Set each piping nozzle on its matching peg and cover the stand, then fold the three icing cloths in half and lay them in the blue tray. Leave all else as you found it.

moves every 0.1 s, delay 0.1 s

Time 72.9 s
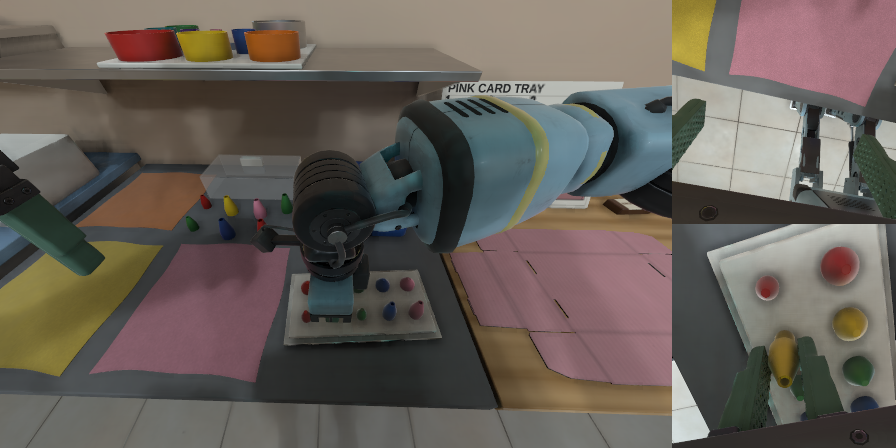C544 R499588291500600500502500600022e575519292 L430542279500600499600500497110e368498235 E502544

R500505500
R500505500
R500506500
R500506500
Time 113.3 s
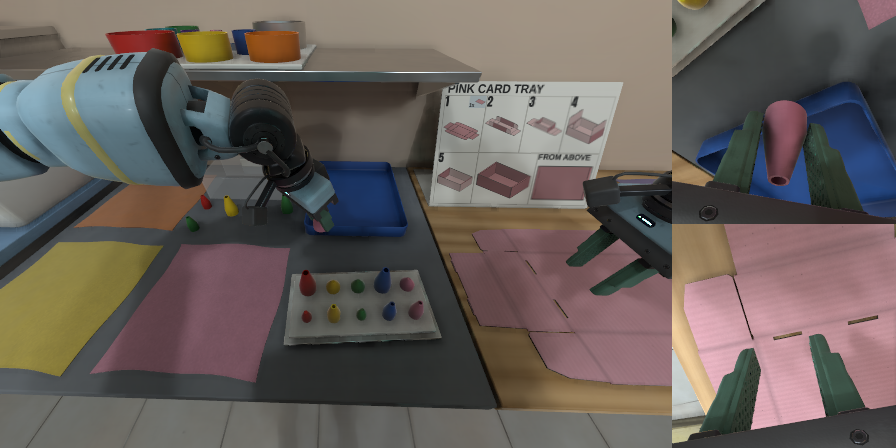C544 R593574296499600500502500600038e641532237 L497577326526594522437500578031e409521292 E502544

L530500482500515500500
L531500483500515500500
L531500483500515500500
L530500483500515500500
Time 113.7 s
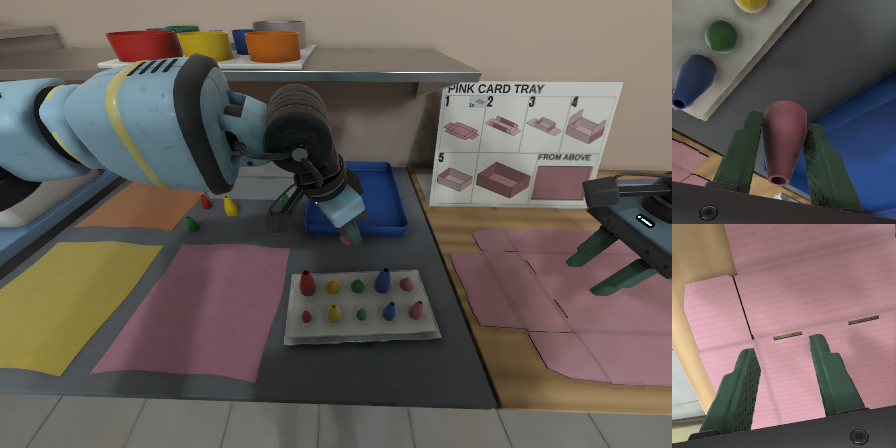C544 R593574296499600500502500600038e641532237 L510576318530594515457499590031e418522295 E502544

L528500484500515500500
L527500485500516499500
L526500485500515499500e522501503
L524500485500515500500
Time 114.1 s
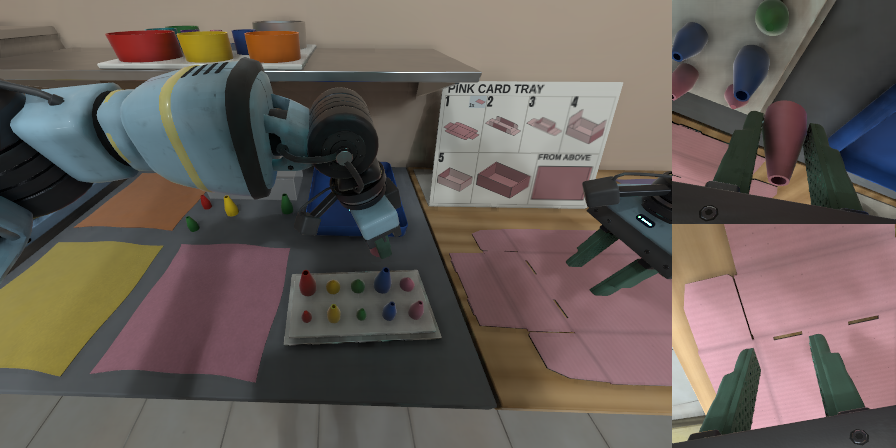C544 R593574296499600500502500600038e641532237 L523577311533594507479500598031e428523297 E502544

L521501487500514500500
L517509490500509500500
L513516493
L508517495
